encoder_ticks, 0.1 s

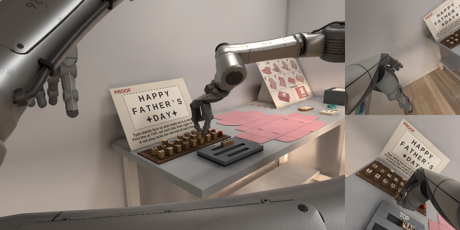R joints 93 55 -84 87 -111 64 -116, 725 -162 79, 1 0 -100, 100 -9 1, 2, tips 16 37 134, 17 63 135, 7 48 69, -11 45 61. L joints 61 71 -17 122 76 -106 54, 585 336 280, 0 0 -100, -100 0 0, 104, tips 9 10 133, 25 -112 135, 6 -113 135, -11 -113 131. Torso joints 557. Base. Camera 142 495 364, 72 -65 -25, -68 -73 -5
3102,2677,1088,3034,787,2777,726,2,16,37,134,17,63,135,7,48,69,-11,45,61,2737,2854,1859,3439,2912,845,2658,104,9,10,133,25,-112,135,6,-113,135,-11,-113,131,557,0,0,2048

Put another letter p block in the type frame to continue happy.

3091,2745,1086,3126,784,2783,757,0,18,58,126,20,45,128,7,49,67,-12,46,61,2737,2853,1858,3438,2911,845,2658,104,9,10,133,25,-112,135,6,-113,135,-11,-113,131,557,0,0,2048
